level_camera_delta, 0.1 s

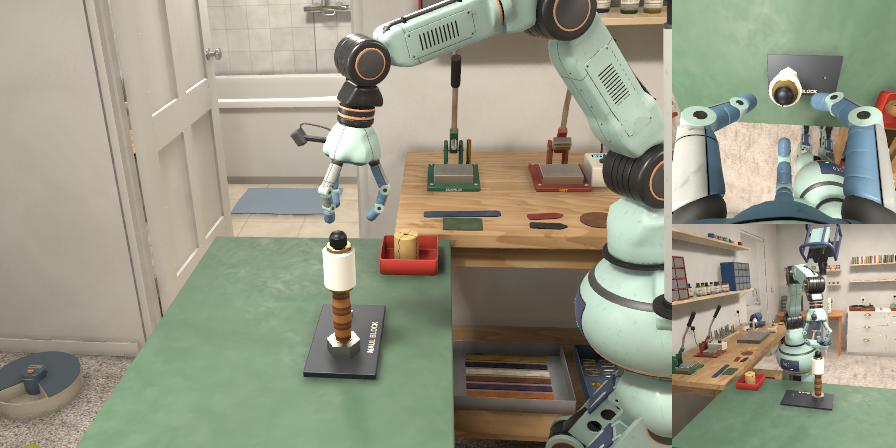R -7 477 1134, -15 99 -4, 59 12 80, 70, tips 0 -43 147, 37 21 147, -37 22 147. Base. Camera 765, -2 41 91, 100 5 0

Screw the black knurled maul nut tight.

R518488505495502517501t500500500i500500500m499500500 B500500500
